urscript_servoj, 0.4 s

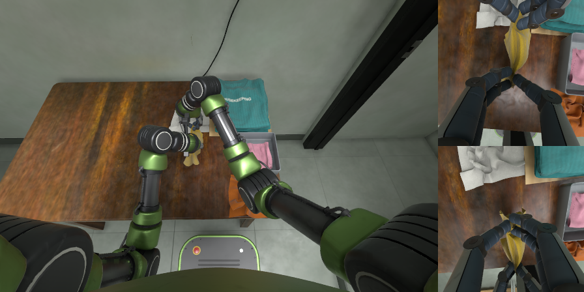R joints -29 29 86 31 -90 124, 580 108 190, 9 -2 -100, 0 -100 2, 0, tips 0 -6 146, 12 5 147, -12 5 147. L joints -9 -5 129 34 -94 102, 478 110 190, 41 4 -91, 1 -100 -4, 0, tips 0 11 146, 12 -6 148, -12 -5 147. Torso joints 621. Base. Head 0 60. Camera 100 1 859, 50 0 -87, 0 -100 0
servoj([-0.5029, 0.5128, 1.4950, 0.5389, -1.5640, 2.1634]) # right
rq_move(255) # right
set_thumb([0.000, -0.006, 0.146]) # right
set_index([0.012, 0.005, 0.147]) # right
set_middle([-0.012, 0.005, 0.147]) # right
servoj([-0.1617, -0.0898, 2.2599, 0.5867, -1.6358, 1.7843]) # left
rq_move(255) # left
set_thumb([0.000, 0.011, 0.146]) # left
set_index([0.012, -0.006, 0.148]) # left
set_middle([-0.012, -0.005, 0.147]) # left
set_torso([0.621])
set_base([0.000, 0.000, 0.0000])
set_head([-0.0006, 1.0493])

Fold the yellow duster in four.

servoj([-0.4243, 0.4556, 1.5709, 0.5730, -1.6186, 2.1000]) # right
set_thumb([0.000, 0.010, 0.137]) # right
set_index([0.012, -0.008, 0.141]) # right
set_middle([-0.012, -0.008, 0.141]) # right
servoj([-0.3045, -0.0662, 2.2184, 0.5125, -1.5510, 1.8862]) # left
set_thumb([0.000, -0.006, 0.138]) # left
set_index([0.012, 0.009, 0.141]) # left
set_middle([-0.012, 0.007, 0.141]) # left
set_head([0.0020, 1.0492])
